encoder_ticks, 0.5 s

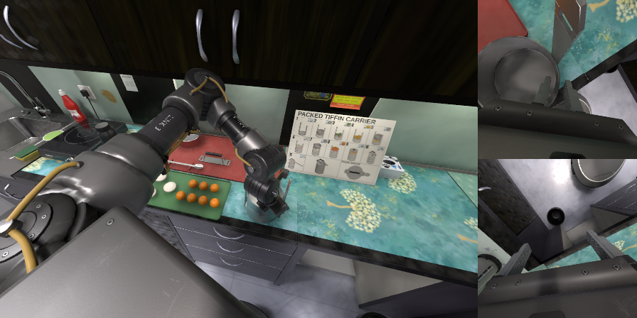R joints -5 132 -6 120 -57 30 128, 355 -524 327, 0 0 -100, 0 100 0, 110. L joints 96 19 -118 125 -58 -35 -16, 472 107 105, 40 -19 -90, -42 -91 0, 26. Torso joints 803. Base. Head 33 44. Camera 119 44 663, 61 39 -69, 54 -84 0
1992,3548,1984,3408,1394,2390,3507,110,3136,2270,703,3471,1387,1644,1867,26,803,0,0,2048,2420,2549

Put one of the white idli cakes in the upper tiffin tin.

1991,3549,1985,3409,1394,2390,3509,110,3228,2326,713,3553,1316,1785,1996,26,803,0,0,2048,2420,2549
